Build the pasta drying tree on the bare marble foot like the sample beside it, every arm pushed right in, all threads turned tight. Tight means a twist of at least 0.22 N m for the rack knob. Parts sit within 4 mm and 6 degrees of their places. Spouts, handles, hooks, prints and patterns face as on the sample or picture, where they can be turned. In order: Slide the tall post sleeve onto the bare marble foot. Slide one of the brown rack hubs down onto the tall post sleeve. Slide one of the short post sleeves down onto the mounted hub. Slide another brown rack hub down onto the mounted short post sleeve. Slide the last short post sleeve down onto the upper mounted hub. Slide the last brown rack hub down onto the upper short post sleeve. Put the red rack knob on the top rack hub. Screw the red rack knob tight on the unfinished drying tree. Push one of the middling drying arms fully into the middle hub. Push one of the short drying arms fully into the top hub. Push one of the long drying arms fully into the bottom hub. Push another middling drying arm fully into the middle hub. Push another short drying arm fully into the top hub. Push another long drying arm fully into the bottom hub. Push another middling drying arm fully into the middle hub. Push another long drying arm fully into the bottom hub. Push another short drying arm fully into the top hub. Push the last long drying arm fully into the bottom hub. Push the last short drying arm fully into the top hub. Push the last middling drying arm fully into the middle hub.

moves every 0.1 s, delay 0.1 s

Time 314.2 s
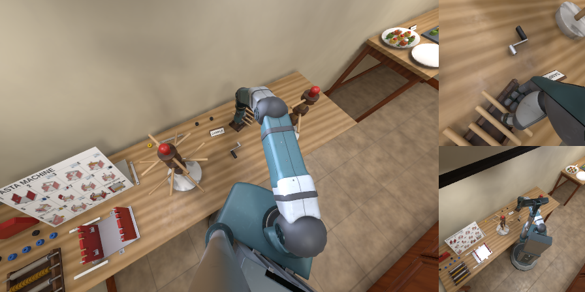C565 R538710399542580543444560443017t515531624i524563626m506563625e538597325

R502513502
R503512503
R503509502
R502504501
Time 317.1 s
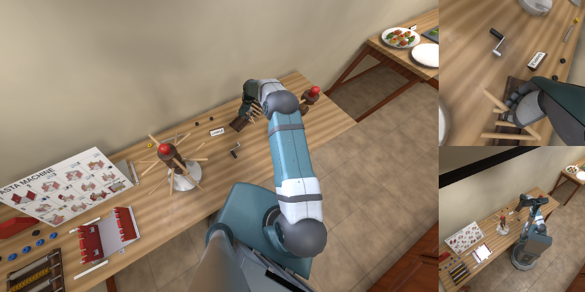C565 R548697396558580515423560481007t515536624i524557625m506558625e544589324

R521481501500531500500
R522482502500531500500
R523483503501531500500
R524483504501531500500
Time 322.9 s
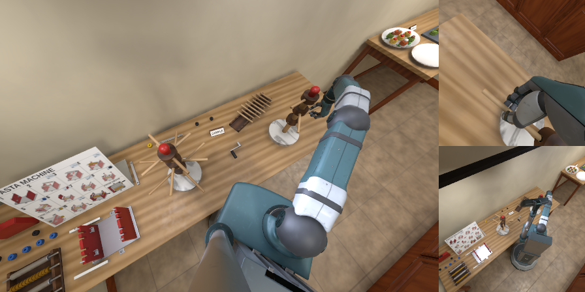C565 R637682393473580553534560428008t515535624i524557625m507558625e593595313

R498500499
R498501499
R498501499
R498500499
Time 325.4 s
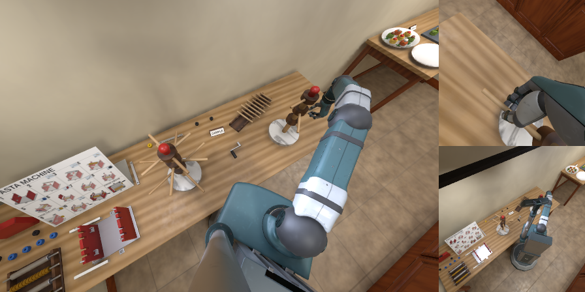C565 R636682393473580554534560428007t516536624i524558626m506558625e592593313

R498498502500496500500t500515494i498492497m500493497
R497498504500494500500t500522491i498488496m500490496
R499500495500505500500t501523490i498488495m500489495
R501501488500514500500i498487495
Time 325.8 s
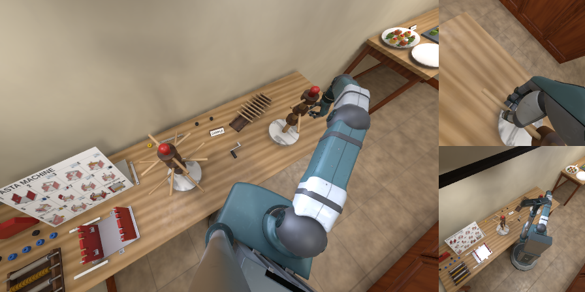C565 R635682393472580553537560429007t516536624i524557626m506558625e592594313

R498498498501501500500
R494497510500485500500
R497501502500497500500
R502503489500514500500
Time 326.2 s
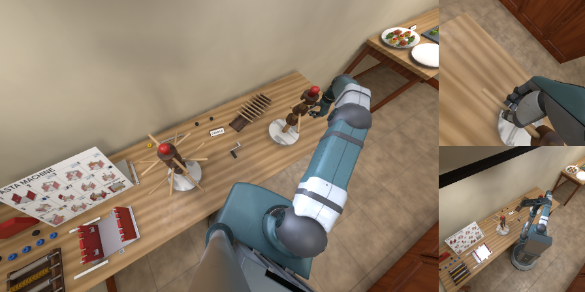C565 R634681393471580552538560430006t516537624i525557626m507558625e592592313

R500499496500503500500
R495496509500486500500
R497501503500497500500
R502504490500513500500
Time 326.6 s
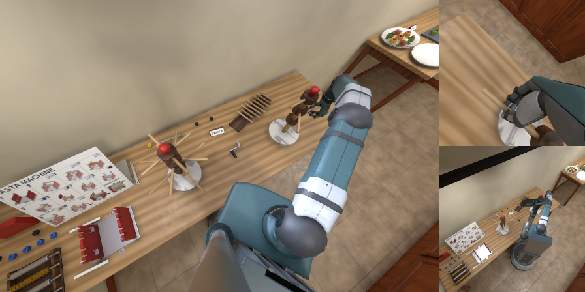C565 R634681393471580553538560429006t516537624i525557626m507558625e592592313

R500499496500502500500
R495495509500487500500
R497500503500497500500
R501505490500512500500
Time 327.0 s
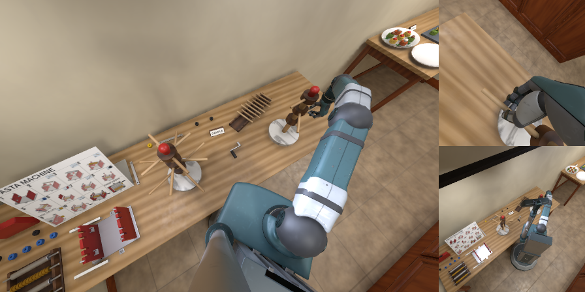C565 R634681393471580553538560429006t516537624i525557625m507558625e591591313

R500500496500502500500
R496495508500488500500
R497500503500498500500
R501505490500512500500
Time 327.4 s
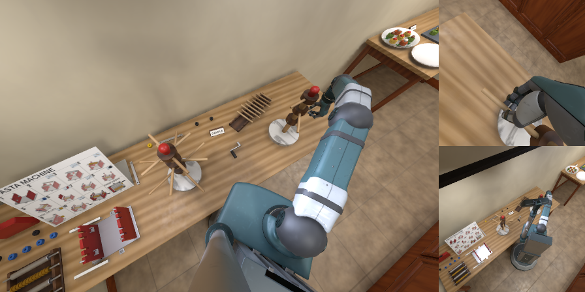C565 R634681393472580553537560429006t516536624i525557625m507558625e592591313

R500499496500502500500
R496494508500488500500
R497500503500497500500
R501506491500512500500
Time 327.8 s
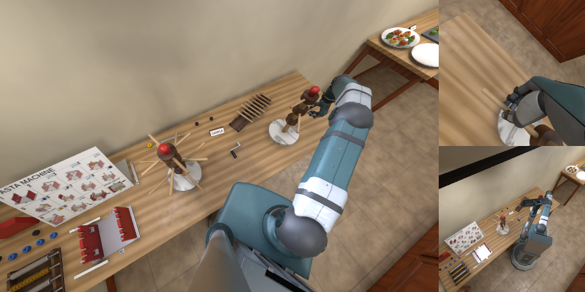C565 R634681393472580553538560429006t516536624i525557625m507558625e591591313

R500500496500503500500
R496493507500488500500
R497500502500497500500
R501507491500512500500
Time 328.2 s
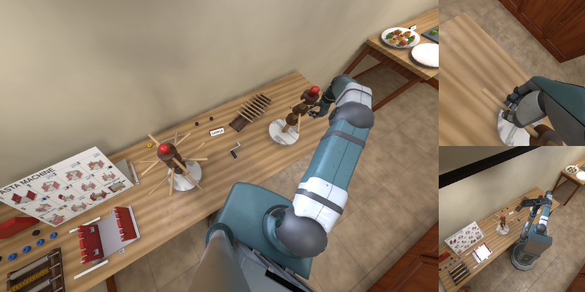C565 R634681393472580553537560429006t516536624i525557625m507558625e591590312

R500500496500503500500
R496492507500488500500
R497499502500497500500
R501507492500511500500t499523491m498489495
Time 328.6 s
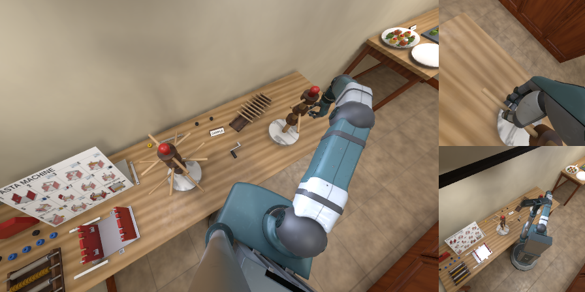C565 R634681393472580553538560429006t516536624i525557625m507558625e591590312

R500501497500502500500
R496493507500489500500
R497499502499498500500
R501507491500511500500
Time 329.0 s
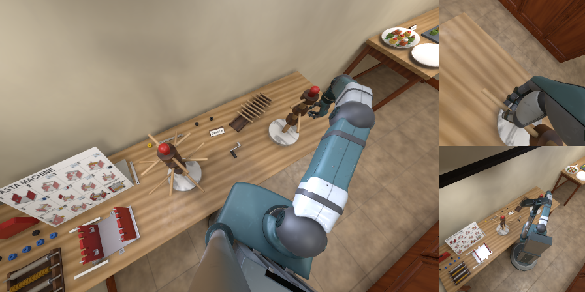C565 R634681392473580554536560428006t515536624i525557625m506558625e591590312

R499501496500502500500
R496493507500489500500
R497499502500498500500
R501506492500510500500
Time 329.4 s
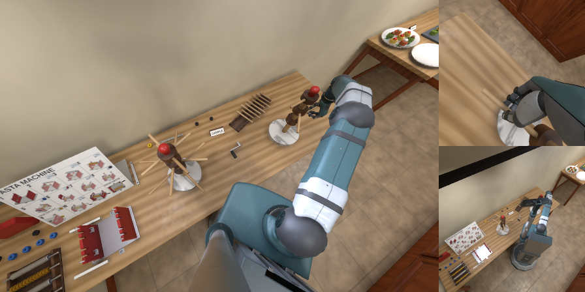C565 R633681393472580553537560429006t515536624i525557625m505558625e591590312

R500501496500502500500
R496494506500490500500
R497499502500498500500
R501506493500510500500
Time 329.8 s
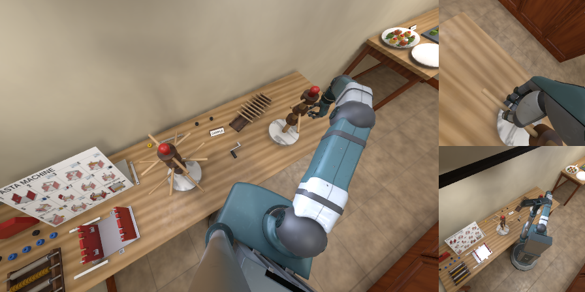C565 R633681392472580553537560429006t515536624i525557625m505558625e591589312

R499500497500502500500
R496493506500490500500
R498499502499497500500
R501506493500509500500
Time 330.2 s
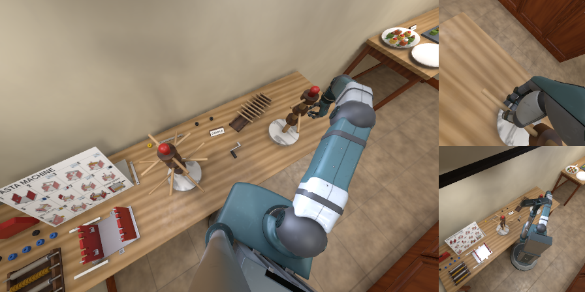C565 R633681392472580553537560429006t515536624i525557625m505558625e591589312

R501503494500506500500
R498498500500497500500
R498498503
hold
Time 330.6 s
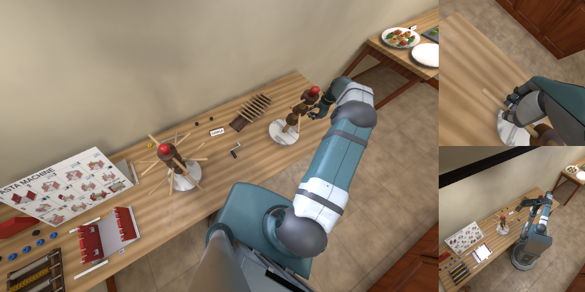C565 R634682391474580554534560428006t515536624i525557625m505557625e591588312

hold
hold
R498498502500497500500
R497498502500495500500
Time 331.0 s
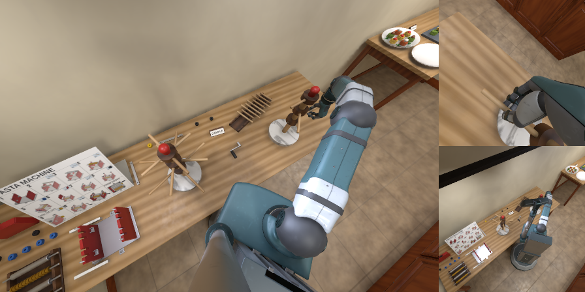C565 R634681392474580554534560428006t515536624i525557625m505558625e591589312

R498503496500503500500
R500506491500509500500
R498501497500500500500
R495495506500491500500
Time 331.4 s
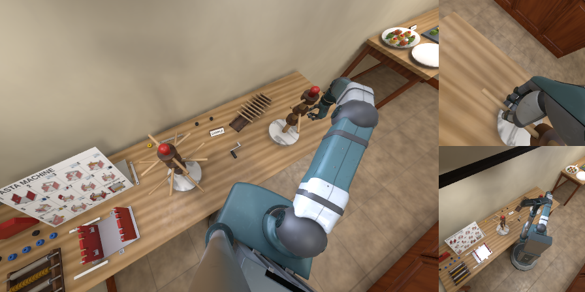C565 R634682390476580555532560427006t516536624i525557625m505557625e591587312

R496499501500498500500
R499505493500508500500
R499501497499502500500
R496495505499491500500
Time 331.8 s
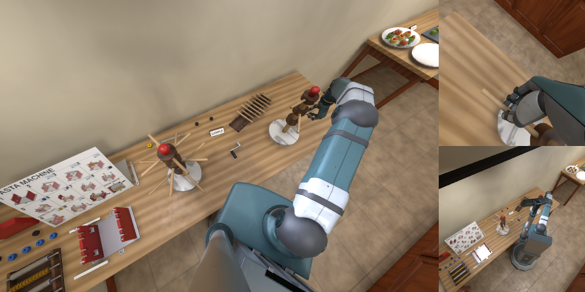C565 R633682390476580555532560427006t516536624i525557625m505557625e591587312

R497499501500498500500
R499505493500508500500
R498501496500502500500
R496495504500492500500
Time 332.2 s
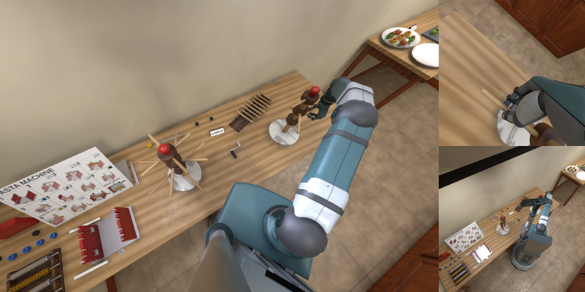C565 R633682391475580555533560427006t516536624i525557625m505557625e591587312

R497499501500498500500
R499505494500508500500
R499501497500501500500
R496495504500492500500t499523490i496487495
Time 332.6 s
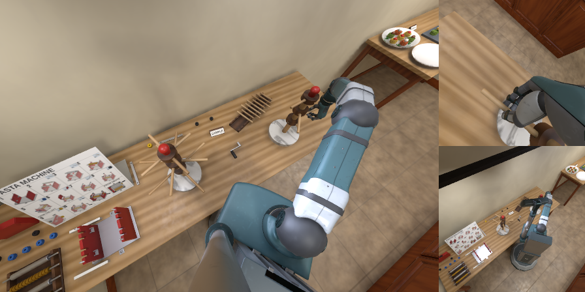C565 R633682390476580555532560427006t516536624i525557625m505557625e591587312

R497499501500498500500
R499504494499507500500
R498501497499501500500
R496495504500493500500
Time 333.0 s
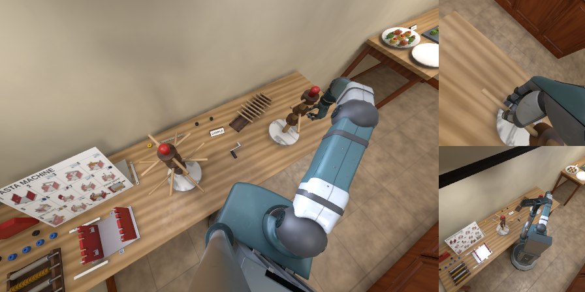C565 R633682390475580555532560427006t516536624i524557626m505557625e591587312

R497499501500499500500
R499504494500507500500
R499501497500501500500
R496495504500492500500
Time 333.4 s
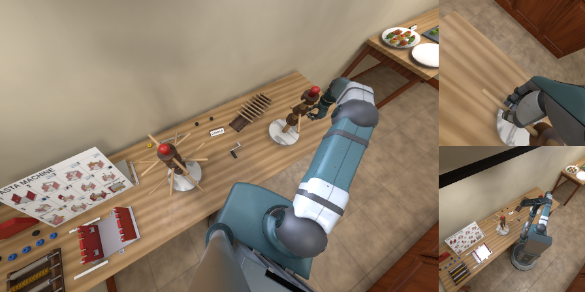C565 R633682390476580555532560427006t515536624i524557626m505557625e591587312

R497499500500498500500
R499504494500507500500
R498501497500502500500
R496496504500493500500
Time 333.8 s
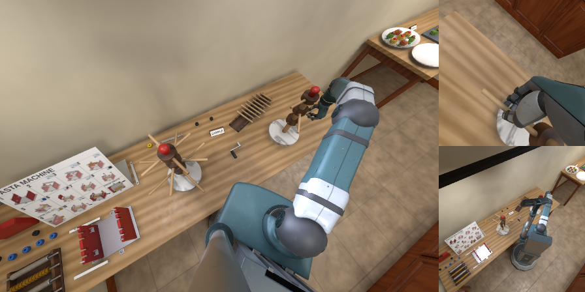C565 R633682390476580555533560427006t515536624i524557626m505557625e591586311

R497499500499498500500
R500504494499507500500
R499500497500501500500
R496495504500492500500
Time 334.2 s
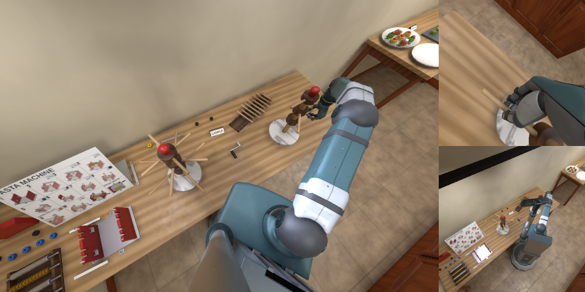C565 R633682390475580555532560427006t515536624i524557626m505557625e591587312

R497499501500498500500
R499504494500507500500t498523490m500489494
R499500497500502500500
R497496504500493500500
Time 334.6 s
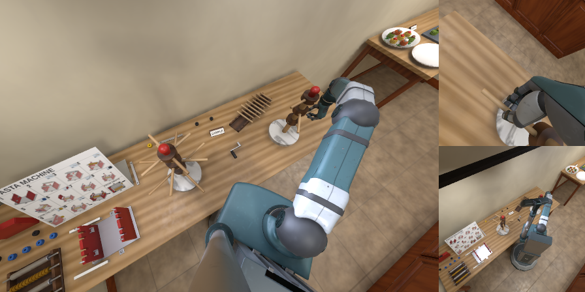C565 R632682390475580555532560427006t515536624i524557626m506557625e590586311

R497499501500498500500
R499504495500507500500
R499501497500501500500
R497496503499493500500
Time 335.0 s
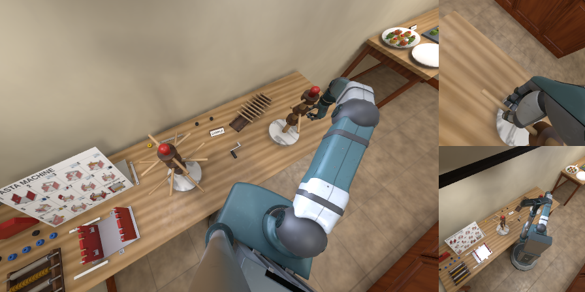C565 R632682390476580555532560427006t515536624i524557626m506557625e590586312

R498499500499499500500
R499503495500506500500
R498500498500501500500
R497496503500493500500
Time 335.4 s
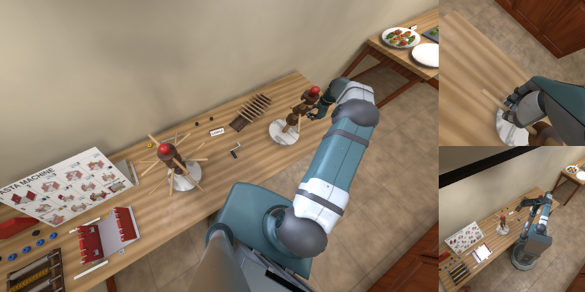C565 R632682390475580555533560427006t515536624i524557626m506557625e590586312

R498499500500498500500
R499503495500506500500
R499502496500504500500
R498499499500498500500
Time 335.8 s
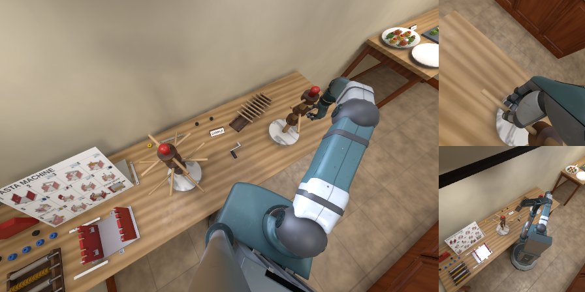C565 R632682390476580555532560427006t514536624i524557626m506557625e590586312

hold
R498499500
hold
hold
R498498501500497500500
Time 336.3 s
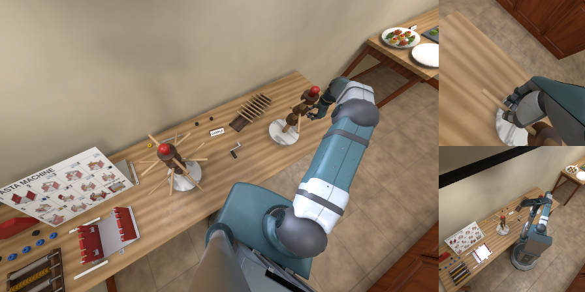C565 R632682390474580554534560428006t514536624i524557626m506557625e590586312

R497498502500496500500
R498501498500502500500
R499503494500506500500
R498500497499500500500
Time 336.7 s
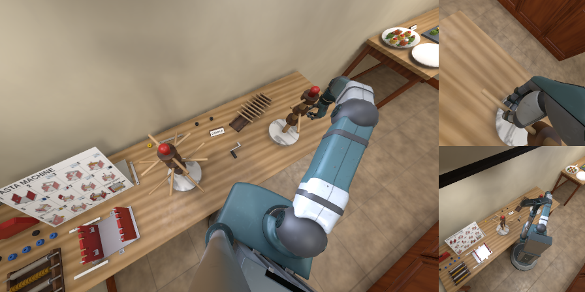C565 R631682391474580554535560428006t514536624i524557626m506558625e590586312

R496497503499493500500
R497500500500499500500
R499503494500506500500
R499500497500501500500
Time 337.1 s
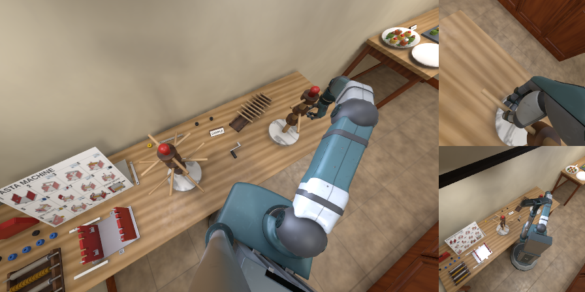C565 R631682391474580554535560428006t514536624i524557626m506558625e590586312

R497497503500494500500
R497500500500498500500
R499503495499506500500t500522491i497486494m500489495
R498501497499501500500
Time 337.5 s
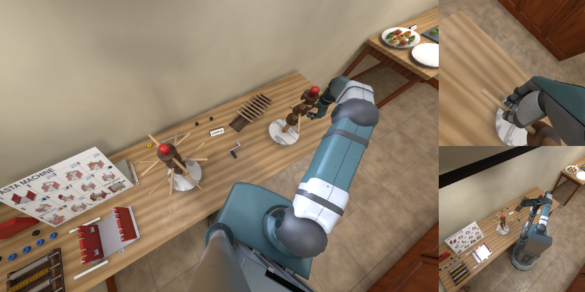C565 R631682391474580554535560428006t514536624i524557626m506558625e590586311

R497497502500493500500
R498499500500499500500
R499503495500506500500
R498501497500501500500
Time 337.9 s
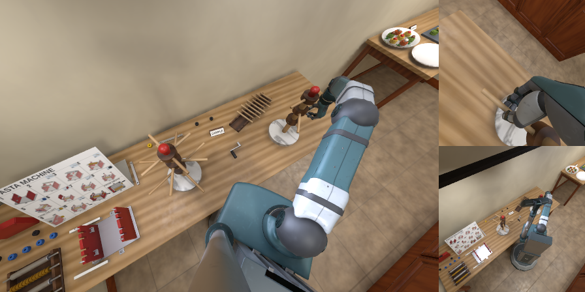C565 R631681390474580554535560428006t515536624i524556625m507557625e590586312

R497497502500494500500
R498499500500498500500
R499503495499505500500
R498501498499501500500
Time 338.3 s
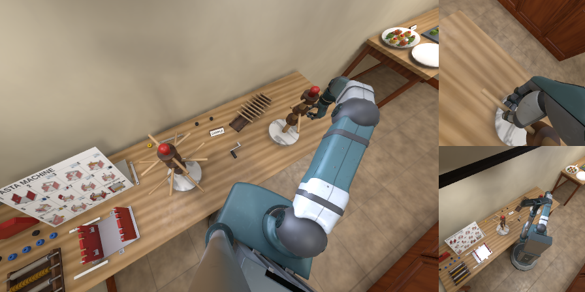C565 R631681390473580554535560428006t515536624i524556625m507557625e590585311

R497497503500494500500
R498500500500499500500
R499503495500506500500
R499501497500501500500
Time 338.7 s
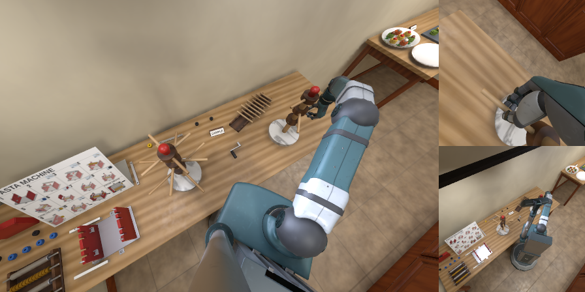C565 R631682390473580554535560428006t515536624i524556625m507557625e590586312

R497497502500494500500
R498499500500499500500
R499503495500505500500
R499501498500501500500
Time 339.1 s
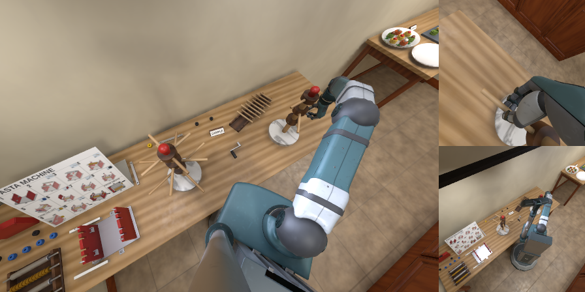C565 R631681390474580554535560428006t515536624i524556625m507557625e590585311

R497497503500494500500
R498499500500499500500
R499503495499506500500
R499501497499501500500
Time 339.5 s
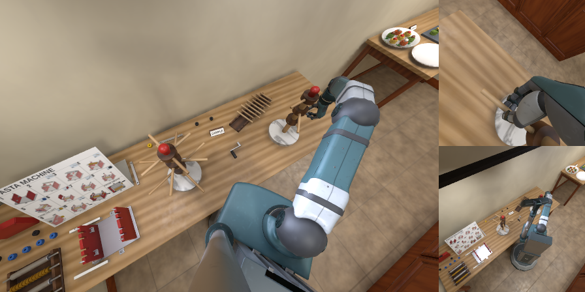C565 R631681390474580554535560428006t515536624i524556625m507557625e590585311

R497498502500494500500
R498500500500498500500
R499503495500505500500
R498500498500501500500
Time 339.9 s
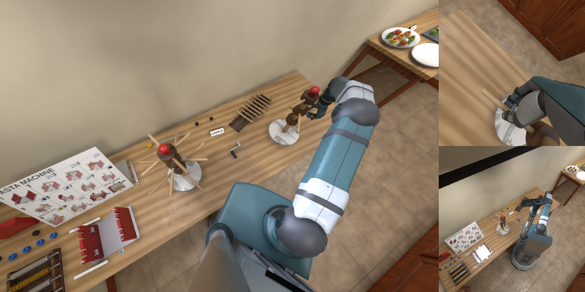C565 R631682390473580554535560428006t515536624i524556625m507557625e590585312

R497497502500494500500
R498499500500499500500
R499503495500506500500
R499501498500501500500t500523491i498488495
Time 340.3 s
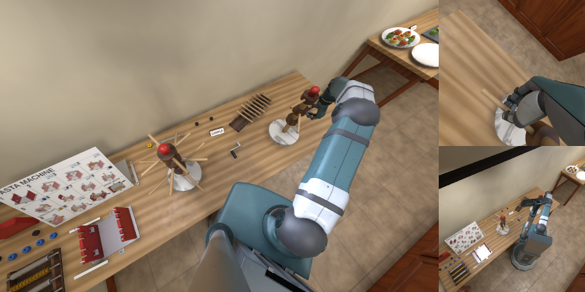C565 R630681390473580554535560428006t515536624i524556625m507557625e590585311

R497497503500494500500
R497499500500498500500
R499503495500505500500
R500502496
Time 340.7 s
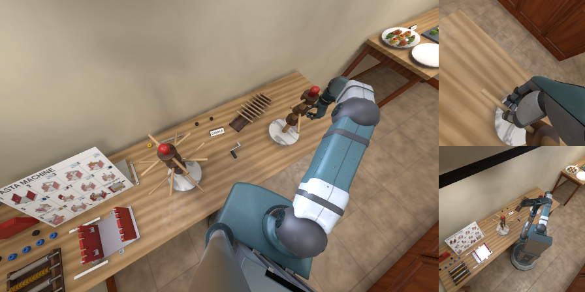C565 R630682390473580554535560428006t515536624i525556625m507557625e590585311

R498499500499499500500
R498498501499497500500
R498499500500498500500
hold
